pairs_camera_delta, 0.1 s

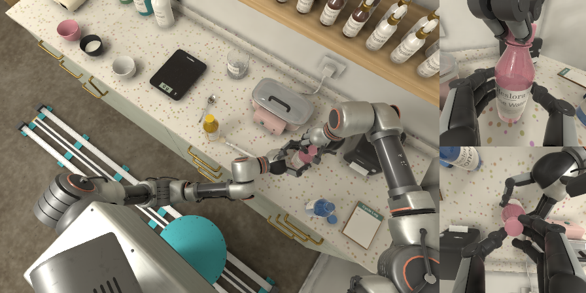R 311 3 793, 2 30 95, -89 -43 15, 21, tips 0 -17 144, 23 18 146, 0 22 147, -23 4 142. L 304 37 879, 96 -17 22, 24 93 -30, 52, tips 0 36 144, 23 -33 146, 0 -34 146, -23 -34 147. Base. Camera 938, -2 -30 -95

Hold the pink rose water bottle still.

R: position x=+1 y=+2 z=-1 rotation rx=+0.3 ry=+3.6 rz=+11.4 grip=-14 thumb thumb_x=+0 thumb_y=+22 thumb_z=-10 index index_x=+0 index_y=-13 index_z=-4 middle middle_x=+0 middle_y=-18 middle_z=-5 ring ring_x=+0 ring_y=+0 ring_z=+0 | L: position x=+0 y=-1 z=+0 rotation rx=-0.1 ry=-0.2 rz=-0.5 grip=-15 thumb thumb_x=+0 thumb_y=-27 thumb_z=-7 index index_x=+0 index_y=+15 index_z=-3 middle middle_x=+0 middle_y=+15 middle_z=-3 ring ring_x=+0 ring_y=+16 ring_z=-3 | base forward=+0 left=+0 turn_left=+0.0
